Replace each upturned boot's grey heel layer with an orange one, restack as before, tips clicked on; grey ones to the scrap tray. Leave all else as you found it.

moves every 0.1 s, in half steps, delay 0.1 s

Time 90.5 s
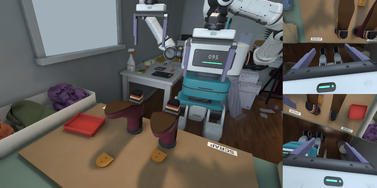C525 R508525435500600500406500533128e502481506 L560547381500600500406500533128e632499391

hold
B502500496
B508500485
B516500470
R497502499 L497502499 B524499457
B530498446
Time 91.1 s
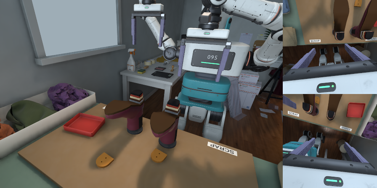C525 R504525437500600500408500539128e502481507 L552547380500600500408500539128e626499387

B535498437
R498500501 L498500501 B538498431
B539498428
L498500501 B538497429
B536497434
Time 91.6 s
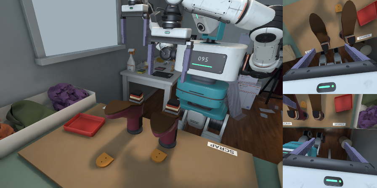C525 R487525447500600500421500561128e504482515 L519547379500600500421500561128e595499368

B532498441
B526499450
B520499462
B512499477
R502500499 L502500499 B505500491
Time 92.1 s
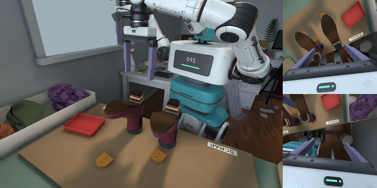C525 R476525457500600500434500575128e506482522 L495547385500600500434500575128e564499359

hold
R502498499 L503498498
R499500498
hold
hold
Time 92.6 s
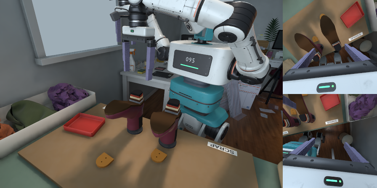C525 R476525457500600500434500575128e507481522 L495547385500600500434500575128e562499358

hold
R498500501
R495502508498502501500
R490504518497506499500
R485506530496508500500
R480512540494512501500
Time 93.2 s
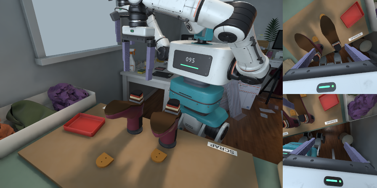C525 R475526460500600498436501577128e506483524 L495547385500600500434500575128e562499358

R476520549493514500500e502534546
R472528554492514498500e499544549
R470536555490514499500e494556552
R472546554491514496500
R475556548490514495500
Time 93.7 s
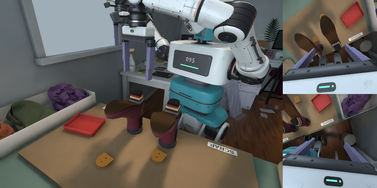C525 R467533474500599489447509584128e506495537 L494547385500600500434500575128e562499358

R477568535490510495500
R477574521491506493500
R481578504494500494500e462590518
R486578485495494496500e453596507
R489574467495490499500e448590491
